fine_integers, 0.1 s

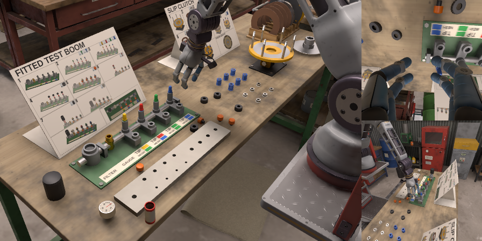R 815 -135 933, 26 -6 -96, -6 100 -7, 37, tips 18 -27 146, 18 26 147, -18 26 146, -18 -26 146. Base. Camera 162 734 1576, 48 -63 -61, -78 -63 3
81544,-13544,93312,-1069,28726,-949,3693,1842,-2671,14641,1842,2622,14673,-1842,2627,14640,-1842,-2610,14638,0,0,0

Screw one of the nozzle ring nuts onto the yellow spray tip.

81237,-17146,89980,-999,29932,-670,3715,1842,-2697,14637,1842,2603,14667,-1842,2639,14634,-1842,-2600,14631,-2,-4,1
